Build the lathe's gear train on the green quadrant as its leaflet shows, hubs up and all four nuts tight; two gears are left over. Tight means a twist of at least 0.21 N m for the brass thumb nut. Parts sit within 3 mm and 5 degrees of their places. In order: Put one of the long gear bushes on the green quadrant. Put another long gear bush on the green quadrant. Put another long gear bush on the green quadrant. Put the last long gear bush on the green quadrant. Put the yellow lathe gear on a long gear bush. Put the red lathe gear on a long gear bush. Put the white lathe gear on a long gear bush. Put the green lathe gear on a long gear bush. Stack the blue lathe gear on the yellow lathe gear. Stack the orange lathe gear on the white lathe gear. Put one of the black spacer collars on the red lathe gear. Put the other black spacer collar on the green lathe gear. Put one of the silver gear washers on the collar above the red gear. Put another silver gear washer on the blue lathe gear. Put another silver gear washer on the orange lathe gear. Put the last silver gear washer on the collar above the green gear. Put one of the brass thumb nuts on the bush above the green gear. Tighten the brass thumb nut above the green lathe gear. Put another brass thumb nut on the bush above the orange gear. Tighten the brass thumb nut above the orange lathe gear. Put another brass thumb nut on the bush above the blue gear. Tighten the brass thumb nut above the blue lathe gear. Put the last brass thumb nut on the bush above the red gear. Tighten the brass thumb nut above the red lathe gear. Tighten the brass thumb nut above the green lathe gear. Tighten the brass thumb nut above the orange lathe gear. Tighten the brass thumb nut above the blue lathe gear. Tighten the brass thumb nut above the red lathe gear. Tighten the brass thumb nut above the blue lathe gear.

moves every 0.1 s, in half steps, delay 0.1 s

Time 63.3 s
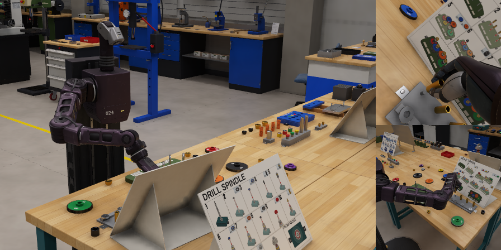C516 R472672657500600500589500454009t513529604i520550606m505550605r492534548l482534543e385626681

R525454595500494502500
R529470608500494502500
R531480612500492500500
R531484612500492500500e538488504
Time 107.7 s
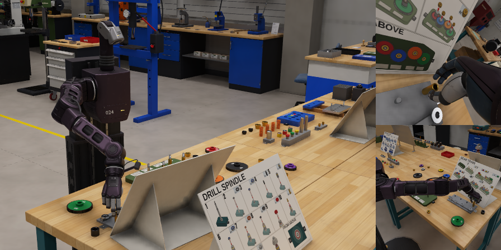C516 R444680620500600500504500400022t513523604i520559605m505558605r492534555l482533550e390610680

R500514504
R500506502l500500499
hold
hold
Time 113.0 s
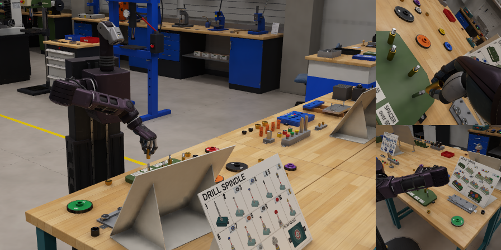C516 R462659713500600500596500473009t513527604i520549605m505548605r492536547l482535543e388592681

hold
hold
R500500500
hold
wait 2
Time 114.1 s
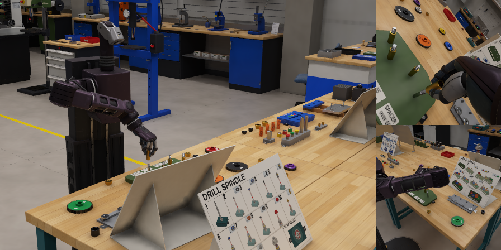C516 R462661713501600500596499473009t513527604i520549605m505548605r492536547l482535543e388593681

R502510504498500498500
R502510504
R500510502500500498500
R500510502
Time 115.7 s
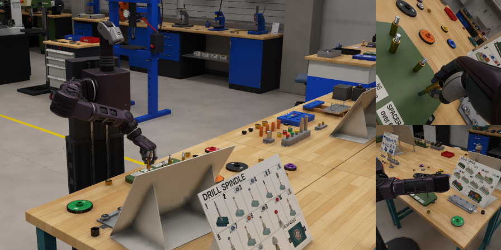C516 R462670713502600500596498473009t512527604i520549605m505548605r492536547l482535543e389602680

R502512504
R502512504
R500510502
R500510502e502504500
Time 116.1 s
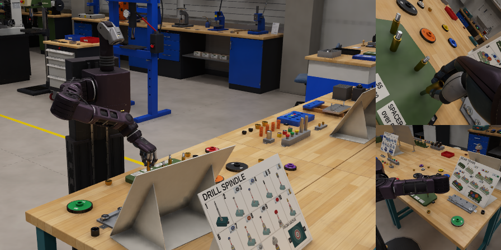C516 R462673713502600500596498473009t511527604i519548605m505548605r492536547l482535543e389604680

R500512502e502506500
R502512502e504504500
R502512502e502510500
R502510502e502508500
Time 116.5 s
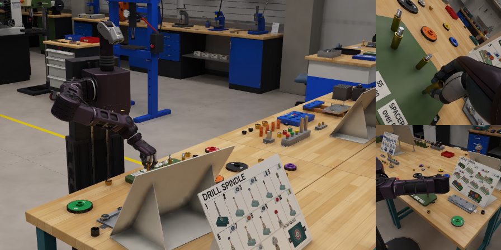C516 R462676713502600500596498473009t511527604i519548605m505548605r492536547l482535543e390606680

R500510502t501510497m500494497
R500512502
R502512502
R502512502
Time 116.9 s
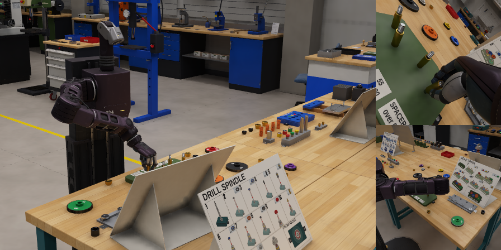C516 R462678713503600500596497473009t512527604i519548605m505548605r492536547l482535543e390607680

R500510502
R500510502
R502512502
hold
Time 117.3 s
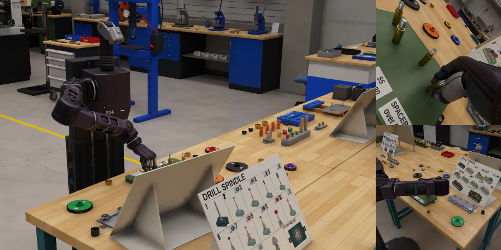C516 R462680713503600500596497473009t512527604i519548605m505548605r492536547l482535543e390609680

R500504502
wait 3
Rt501505499i500497499m500497499
Rt499500500i500499500m500499500
Rt500498500i500502500m500502500
Rt500496500i500505500m500504500
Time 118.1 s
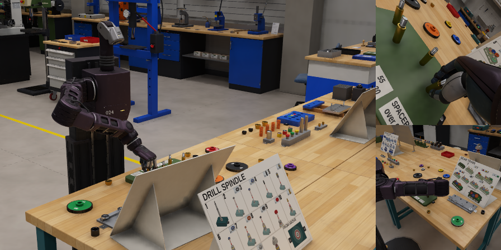C516 R462681713503600500596497473011t512525604i520549606m505549605r492536547l482535543e390610680

Rt500494500i500510500m500510500r500500501l500500501
Rm500509500r500497503l501498502
Rt501498500i500505500m500506500r500498505l500498504
Rm500501500r500499503l500499503
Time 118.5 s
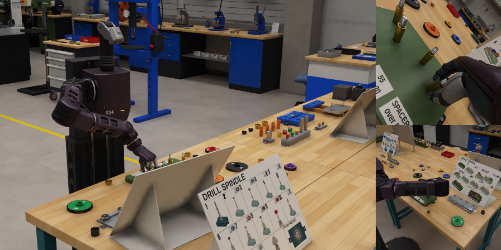C516 R462681713502600500596498473025t512520604i520558605m505558605r492534549l482534544e390611680

Rr500500502l500500502
Rr500501503l500501503
hold
Rr500501503l500500501
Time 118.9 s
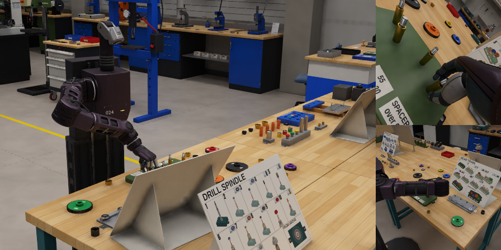C516 R462681713502600500596498473025t513520604i520558605m505558605r492534553l482534548e390611680

Rr500499502l501499502
R502496502
R502482504l500500501
R502464504
R500440502
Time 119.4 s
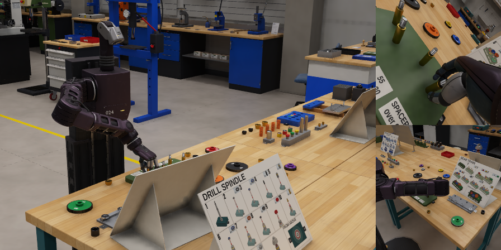C516 R462680713503600500596497473025t513520604i520558605m505558605r492533555l482533550e390610680

R502422498t500494500i500506500m500507500
R517420483t500492500i500508500m500509500
R534432464500502502500
R547462448500502504500e512450509
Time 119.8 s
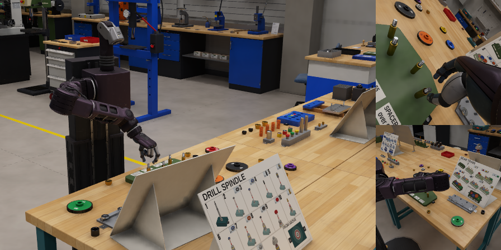C516 R463666712503600500596497472034t513516604i520563605m505563605r492533555l482533550e388598680

R551490442
R542506450500502502500
R530508465
R515506485
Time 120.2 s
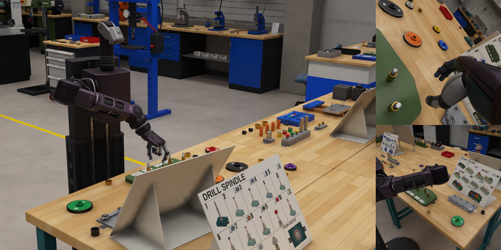C516 R472662701500600500596500471041t513513604i520566605m505567605r492533555l482533550e392592682

hold
hold
hold
hold
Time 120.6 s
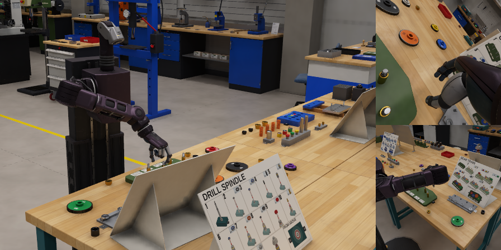C516 R474663698500600500596499471042t513512604i520566605m505567605r492533555l482533550e393593682

hold
R500498502 B505504504
B513513511
B523522519
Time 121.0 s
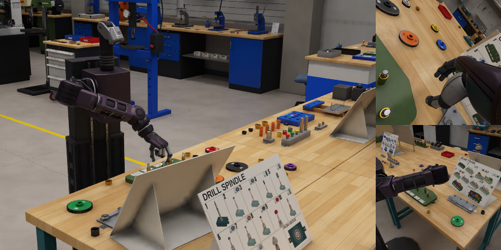C516 R477662699501600500596499472042t513512604i520566605m505567605r492533555l482533550e398593681

B532531525
B539537531
B543542535
B545545538
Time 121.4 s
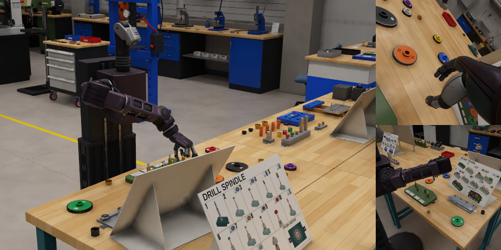C516 R503662702501600500598499479042t513512604i520566605m505567605r492533555l482533550e419593679

B546546538
B544544536
B541540534
B535534529
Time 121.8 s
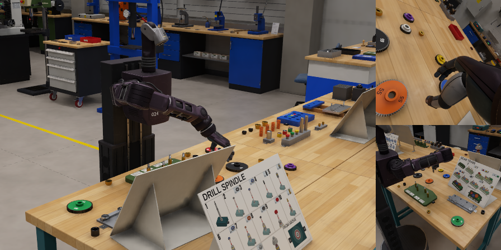C516 R539663709500600500599500490042t513512604i520566605m505567605r492533555l482533550e458593677

B528527523
B518518515
B509508507
hold
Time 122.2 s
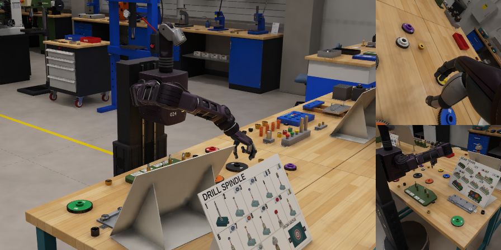C516 R558663715500600500600500496042t513512604i520566605m505567605r492533555l482533550e482593678

hold
hold
hold
hold
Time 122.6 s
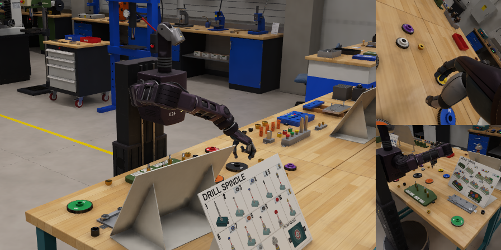C516 R557662714501600500600499496042t513512604i520566605m505567605r492533555l482533550e483593678

hold
hold
R512500495
R529504487
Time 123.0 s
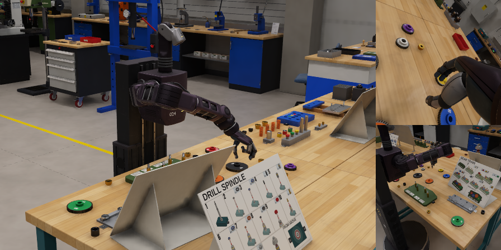C516 R558662714501600500600499496042t513512604i520566605m505567605r492533555l482533550e484593678

R547506476
R560508467500502500500
R572512457
R580516454500502500500
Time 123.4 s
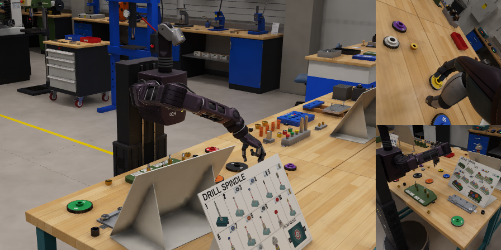C516 R568664709500600500600500495042t513512604i520566605m505567605r492533555l482533550e488594680

R584524452
R578534456
R560548465498502498500
R539554478
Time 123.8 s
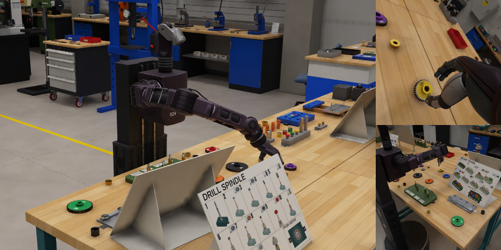C516 R584670699500600501600500495042t513512604i520566605m505567605r492533555l482533550e498600686

R520550491
R508538496
R502520502
hold
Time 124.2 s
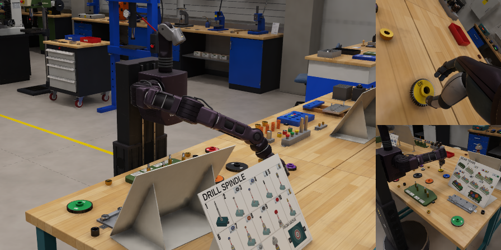C516 R588679696500600500600500494042t513512604i520566605m505567605r492533555l482533550e503609689

hold
hold
hold
R498516502500500502500t500504500i500496500m500496500
R496530502t500505500i500497500m500498500
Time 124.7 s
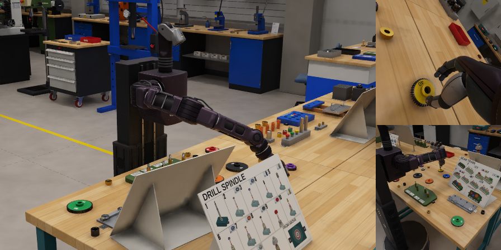C516 R588679696501600500600499494042t513512604i520566605m505567605r492533555l482533550e503609689

R498534502t500503500i500497500m500497500
R500526502t500505500i500497500m500497500
R500518502t500499500i500499500m500499500
R500514502t500499500m500499500
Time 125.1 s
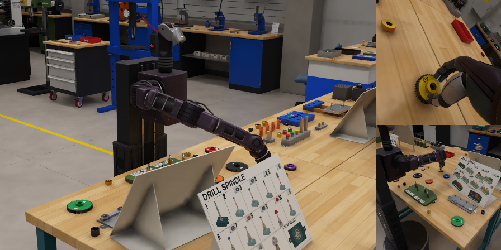C516 R588686696500600500600500494034t513517604i520563605m505563605r492533555l482533550e504613690

hold
R498504504
Rt500504500i500495500m500495500
hold
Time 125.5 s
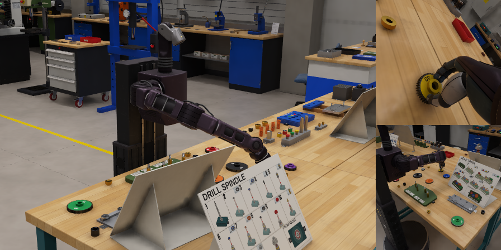C516 R588687696500600500600500494033t513516604i520562605m505562605r492533555l482533550e504615690

Rm500495500
Rt500504500i500494500m500495500
Ri500494500m500495500
R498504502500500502500t500504500i500494500m501500500
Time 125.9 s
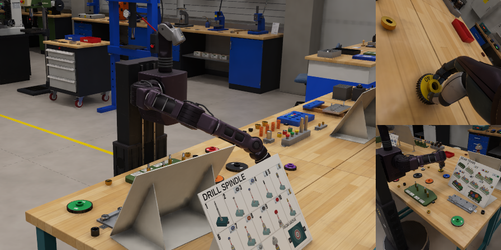C516 R588687696500600500600500494024t513520604i520558606m505556605r492533555l482533550e504615690

Rt500501500i500498499m500499499
Rt501507498i499495498m500496498r500500499
Rt501514496i499492497m499492497r500500498l500500498
Rt502518495i498490498m500490497r500500497l501500498
hold
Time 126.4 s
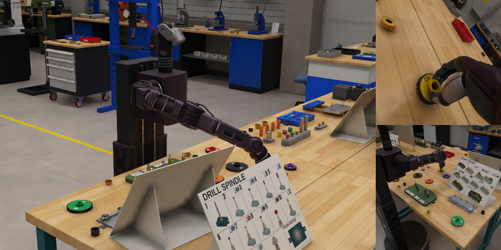C516 R588687696500600500600500494021t513522604i520556605m505555605r492533554l482533549e504615690

Rm500492497r500500498l501500498
Rr500500498
Ri499491497r500500498l500500498
hold
Rr500500498l500500498
R498498504
